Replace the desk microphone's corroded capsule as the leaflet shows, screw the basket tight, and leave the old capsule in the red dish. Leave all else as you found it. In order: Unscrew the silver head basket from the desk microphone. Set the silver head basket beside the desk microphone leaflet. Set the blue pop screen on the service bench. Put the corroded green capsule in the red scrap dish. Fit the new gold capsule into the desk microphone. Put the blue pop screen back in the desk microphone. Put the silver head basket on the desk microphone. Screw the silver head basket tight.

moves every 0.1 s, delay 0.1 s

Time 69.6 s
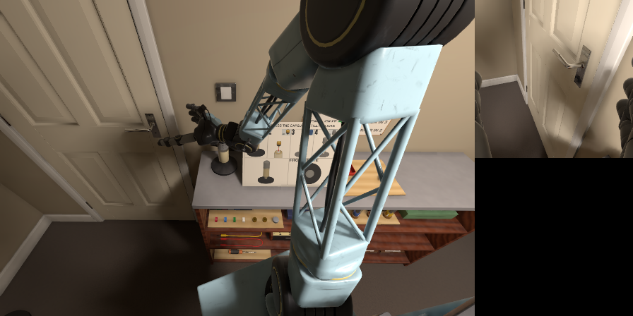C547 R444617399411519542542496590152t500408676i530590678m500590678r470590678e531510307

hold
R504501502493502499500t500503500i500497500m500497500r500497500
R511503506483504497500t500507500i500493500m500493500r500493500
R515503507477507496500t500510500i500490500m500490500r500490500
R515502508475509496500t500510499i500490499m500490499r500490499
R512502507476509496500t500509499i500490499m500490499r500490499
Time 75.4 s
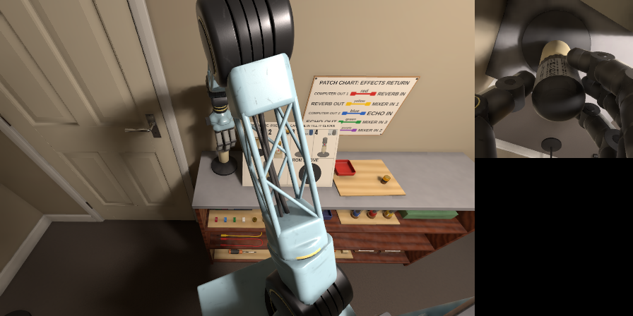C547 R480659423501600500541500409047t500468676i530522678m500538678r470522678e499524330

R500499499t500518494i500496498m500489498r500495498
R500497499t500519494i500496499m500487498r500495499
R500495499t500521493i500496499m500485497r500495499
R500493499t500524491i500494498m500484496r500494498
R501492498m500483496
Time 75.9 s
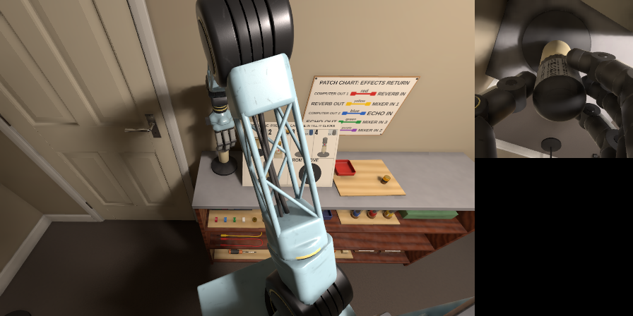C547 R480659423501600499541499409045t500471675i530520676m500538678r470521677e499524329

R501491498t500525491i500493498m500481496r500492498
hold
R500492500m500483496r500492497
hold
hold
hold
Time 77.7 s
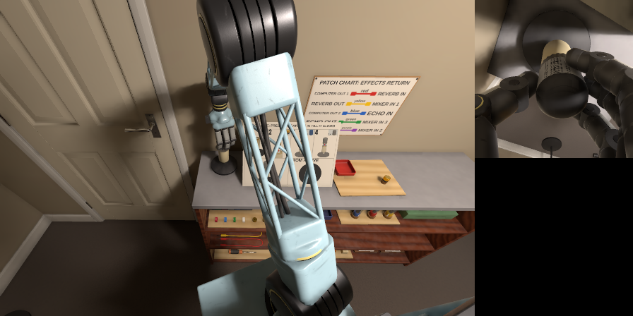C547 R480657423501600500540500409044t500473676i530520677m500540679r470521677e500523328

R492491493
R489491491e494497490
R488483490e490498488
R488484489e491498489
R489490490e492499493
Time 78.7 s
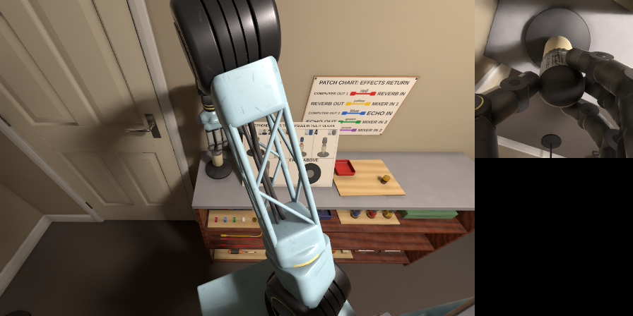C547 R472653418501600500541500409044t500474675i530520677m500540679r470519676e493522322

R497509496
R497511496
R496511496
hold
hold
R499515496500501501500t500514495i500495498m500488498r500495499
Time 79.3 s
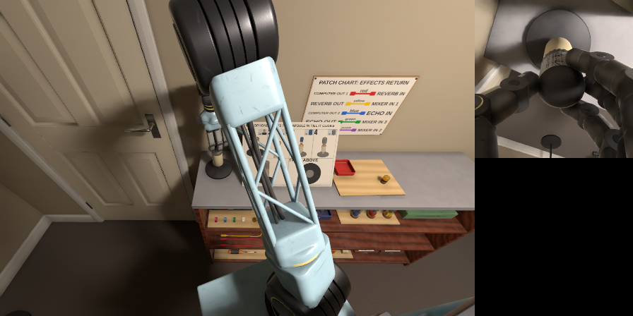C547 R472654419501600500541500409043t500474675i530520677m500540679r470519676e493523322

R502512497t500499500i500499500m500499500r500499500
Ri500501500m500500501r500501500
R501513497m500501500
R500512498t500501500i500502501m500501500r500502500
R500510498t500501500i500502501m500502500
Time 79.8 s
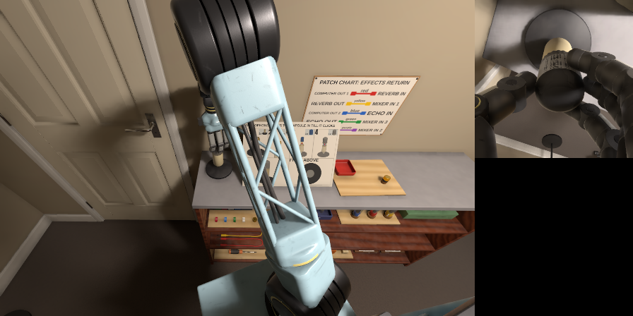C547 R473656418500600501540501408048t500470676i530521676m500542679r470521676e493523323

R500509498t500496500i500506501m500505500r500506501
R501509498t500490500i500515501m500507500r500516502
Rt500486500i500521501m500508500r500522502
Rt500490500m500505499r500515501
Rt500495500i500507500m500502499r500506500
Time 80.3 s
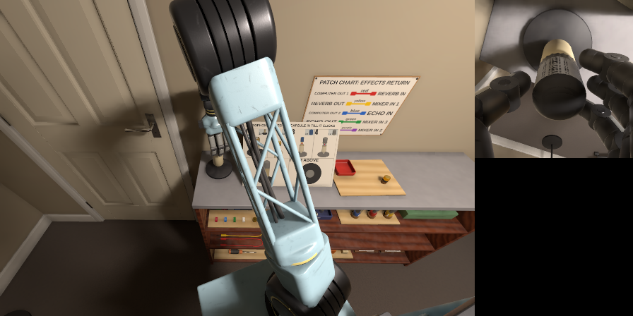C547 R473658418500600500540500408067t500459676i530540678m500550679r470540678e493524324

Rt500499500i500499500m500499499
Rm500498500r500499500
Rm500497500
Rt500503500i500498500m500497500r500497500
Rt500507500i500495500m500494500r500494500
Rt500510500i500492500m500492500r500491500
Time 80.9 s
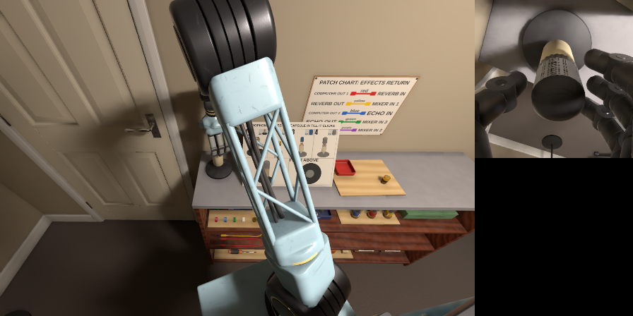C547 R474659418500600500540500408063t500460676i530538678m500546678r470538678e493524324

Rt500512500i500489500m500489500r500489500
Rt500512500i500488500m500489500r500489500
Rt500511500i500488500m500488500r500489500
Rt500503499i500500499m500498500r500501500
Rt500509496i500500498m500495498r500501499
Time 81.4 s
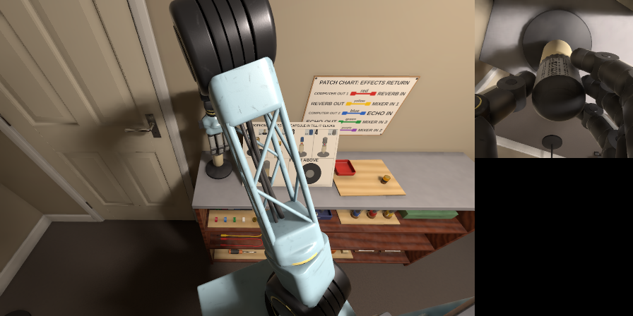C547 R473659418500600500540500408046t500469677i530524678m500538679r470524678e493524324

Rt500515494i500499498m500491497r500499498
Rt500517493i500496498m500490497r500495498
R500499499500497500500t500517494i500495499m500488498r500494499
R500499499500491500500m500487498
R499499499500481500500
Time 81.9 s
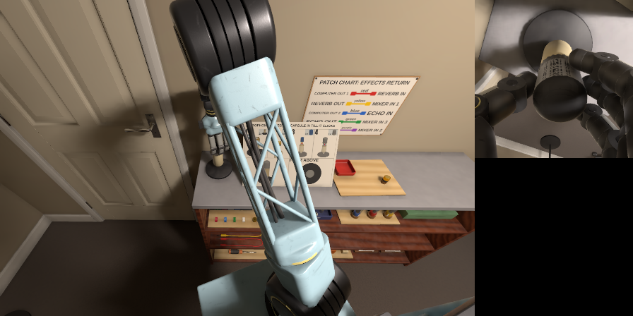C547 R473659418500600500545500411045t500471675i530522676m500539678r470522676e493524324

R499499498500470500500m500486498r500498500
R499499498500461500500t500516495
R499499497500455500500
R500499497501452500500
R500499497501452500500
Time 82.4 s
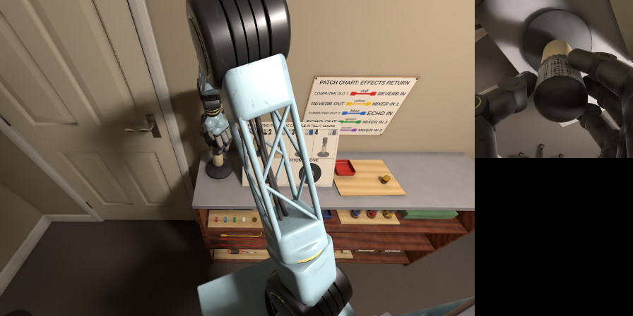C547 R473659417500600500592500460045t500472675i530522676m500539678r470522677e499523326

R501499497500452500500
R501499497500452500500
R502499497500452500500
R503499497500452500500
R503499498500452500500
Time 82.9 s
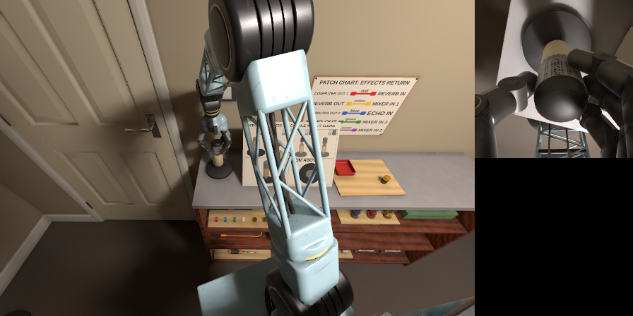C547 R473659416500600500590500544044t500472675i530522676m500539678r470522677e506521328

R504499498500452500500
R504499499500452500500e519498505
R504499499500452500500
R505499500500452500500
R504499500500452500500
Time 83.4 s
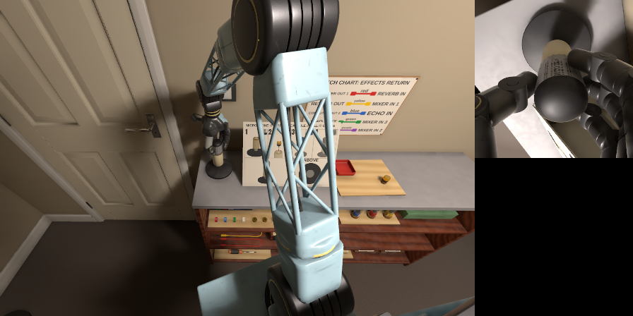C547 R473659415500600500524500597044t500472675i530522676m500540679r470522677e514521330

R504499501500453500500
R504499502500453500500
R504499502500452500500
R504499502500452500500
R503499503500452499500i500499500m500485497r500497498
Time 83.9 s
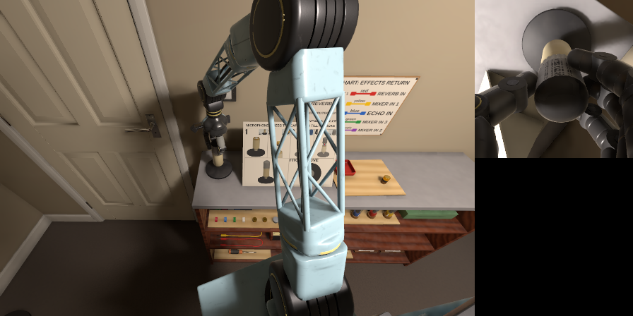C547 R475659415500600500442500581044t500472675i530522676m500540679r470523677e521521333

R503499503500452499500
R502499504500452500500
R502499504500452500500
R501500504500452499500e517505511
R500500503500453499500i500497499m500483496r500496499
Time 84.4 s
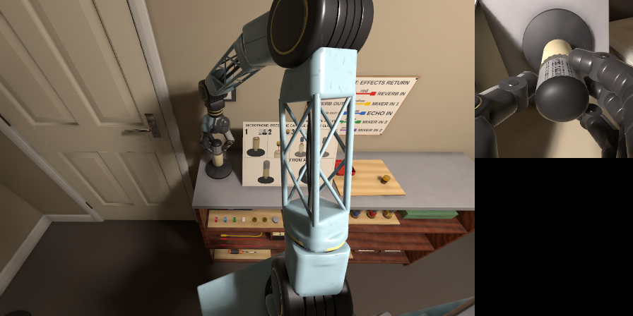C547 R476659417500600500400500508044t500473675i530522676m500540679r470522676e529523337

R500500503500453499500
R499500503500452499500
R499500503500452500500
R499500502500452500500
R498500501500451499500
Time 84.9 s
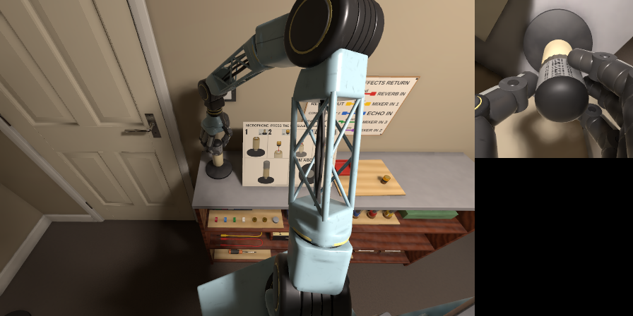C547 R475658418500600500430500429044t500473675i530522676m500540678r470522676e537526343

R498500501500451499500
R498500500500451500500
R498500499500451500500
R498500499500451500500e521512513
R499500498500453500500
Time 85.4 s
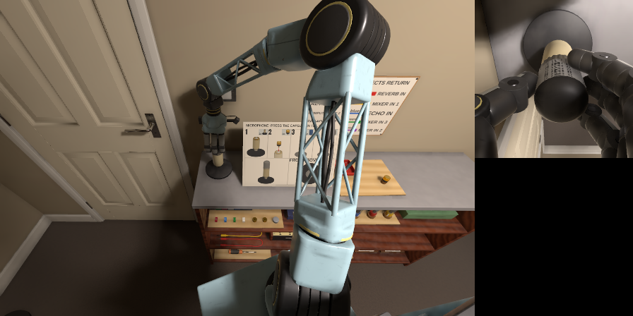C547 R474658418500600500513500401044t500472675i530522676m500540678r470522676e547531349

R499500498500460500500
R500500498500471499500
R501500498500485500500
hold
hold
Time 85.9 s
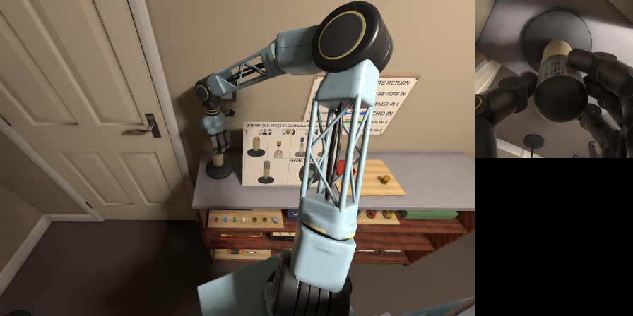C547 R473658418500600500554500416044t500472675i530521676m500539678r470522676e552535352

Rt500514496i500498500m500486498
R501500497500502499500t500506498i500499500m500493499r500499500
Rt500499500i500501500m500501500r500501500
hold
R501500498500502500500i500502500r500502500
Rt500501500i500502500m500502500r500502500
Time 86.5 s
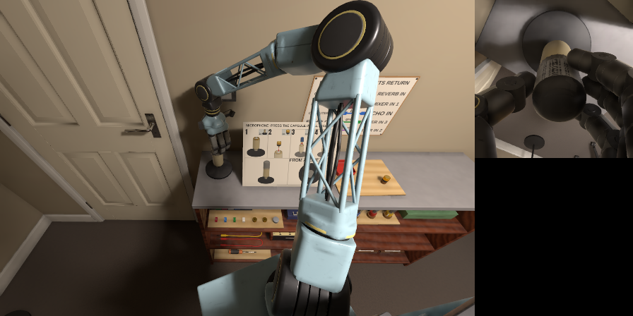C547 R473658418500600500553500415048t500469676i530522676m500540678r470522676e551534352

Rt500500499i500503500m500503500r500503500
R501501499500502500500t500495500i500509501m500506500r500508501
R501501499500505500500t500489499i500514501m500508500r500514501
R500500500500510500500t500487500i500514502m500507500r500514502
R500499500500520500500t500491500i500510501m500504500r500510501
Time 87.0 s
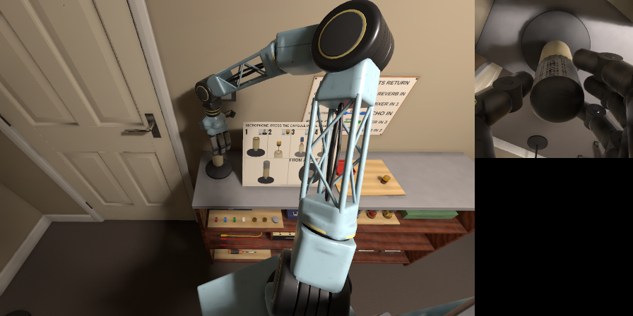C547 R473658417500600500548500412062t500462676i530532677m500547678r470532677e550534351

R501500500500531500500t500497500m500501500
R501500499500541501500m500499500
R500499499500547501500m500498500r500502500
R501499499500549500500i500501500m500497500
R501499499500548500500m500497500
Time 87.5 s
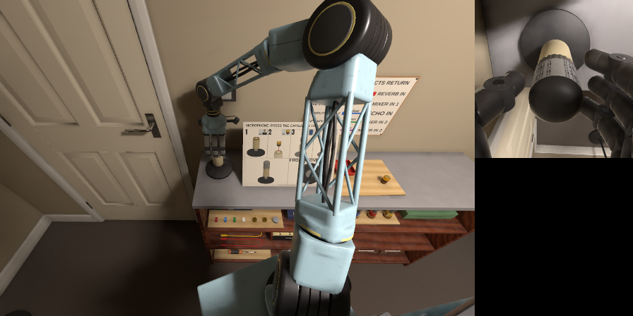C547 R474658417500600500474500403068t500456676i530540678m500547678r470540678e542528346

R500499499500547500500m500497500
R500499499500547500500m500497500
R499500499500547500500m500497500
R500500499500547500500m500496500
R500500500500548500500
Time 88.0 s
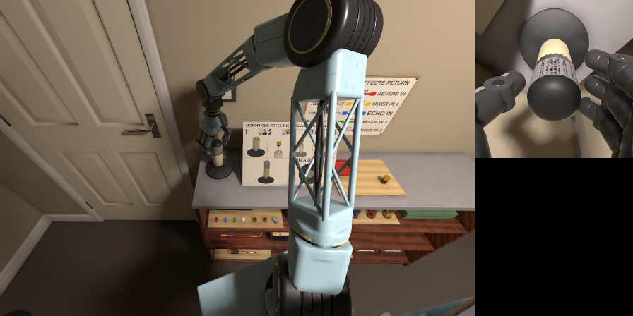C547 R474658417500600500413500450064t500456676i530540678m500544678r470541678e532525340

R500499500500548500500m500497500
R500499500500547500500
R500499500501547500500
R500500500501547500500
R500500500500547501500
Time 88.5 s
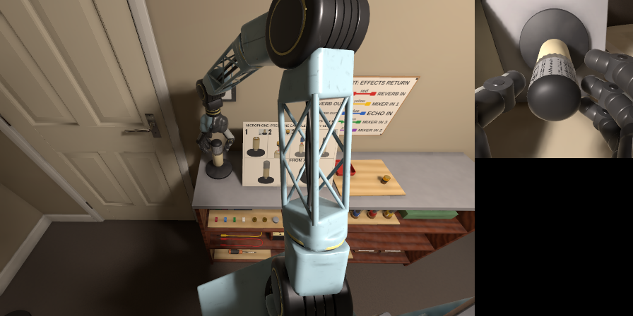C547 R474658417500600500406500535061t500456676i530540678m500541678r470541678e524522336

R500500500500547501500
R500499500500547500500e490499495
R500499499500547500500
R501500500500548500500
R500500500500548500500
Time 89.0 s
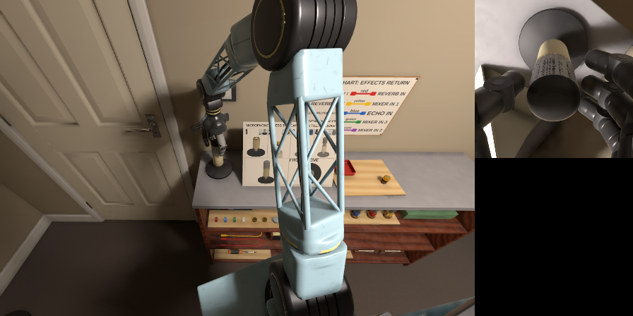C547 R474658417500600500466500594061t500456676i530540678m500541678r470541678e518521333

R499500500500547500500
R500500500500547501500
R501499500500547501500
R500499500500547500500
R500500500500547500500
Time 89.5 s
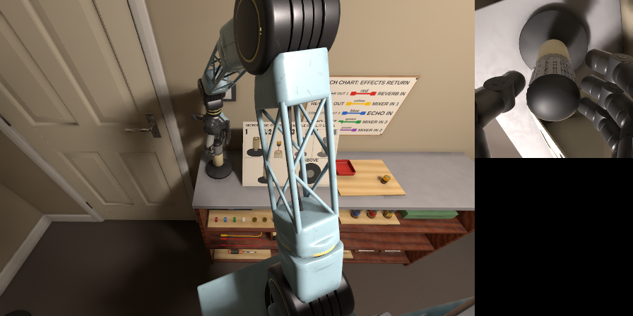C547 R474658417500600500558501582061t500456676i530540678m500541678r470541678e511521330

R500501500500547500500
R500500500500548500500
R499499500500548500500
R499500500500547500500
R500500500500547500500
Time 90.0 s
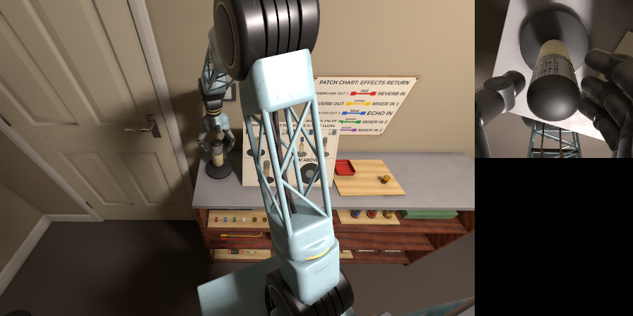C547 R474658417500600500599501516061t500456676i530540678m500541678r470541678e504521327

R500500500500547500500
R499500500500547500500
R499500501500547500500
R500500501500547500500
R500500501500543500500
